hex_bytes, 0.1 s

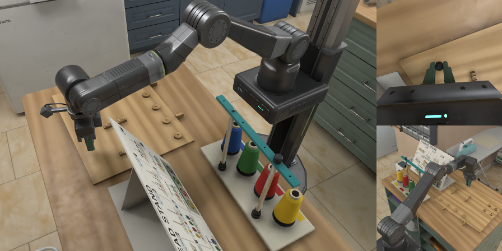R -263 712 607, -1 100 0, -29 0 96, 17. Base. Camera 764, 3 72 70, 100 -4 0

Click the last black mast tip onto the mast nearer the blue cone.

73479E72E800800800FFF800800800
